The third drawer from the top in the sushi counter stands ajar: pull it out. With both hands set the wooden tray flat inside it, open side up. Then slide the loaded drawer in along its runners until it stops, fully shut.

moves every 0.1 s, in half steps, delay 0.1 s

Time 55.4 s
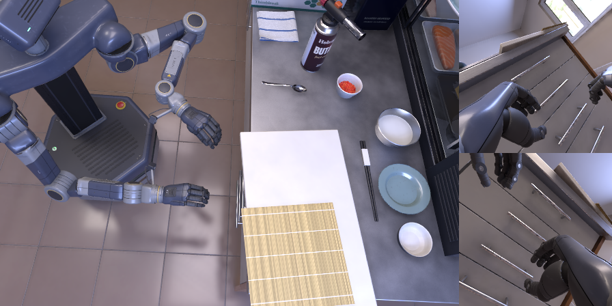C566 R493778333579561495561421497031t515524624i521569625m504570625r487570622l473572609e364791345 L499754373552570452448571548030t515476625i521431626m504431626r488430622l473428609e482733485

hold
hold
hold
hold
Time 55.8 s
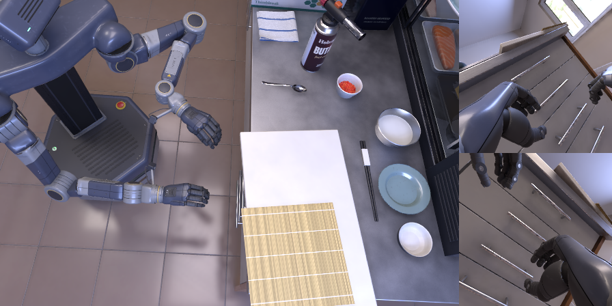C566 R493778333579561495561421497031t515524624i521569625m504570625r487570622l473572609e364791345 L499754373552570452448571548030t515476625i521431626m504431626r488430622l473428609e482733485

hold
hold
hold
hold
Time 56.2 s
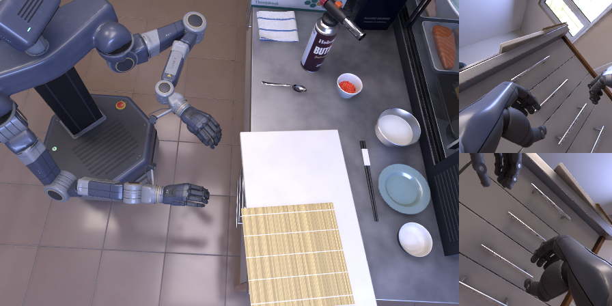C566 R493778333579561495561421497031t515524624i521569625m504570625r487570622l473572609e364791345 L499754373552570452448571548030t515476625i521431626m504431626r488430622l473428609e482733485

done
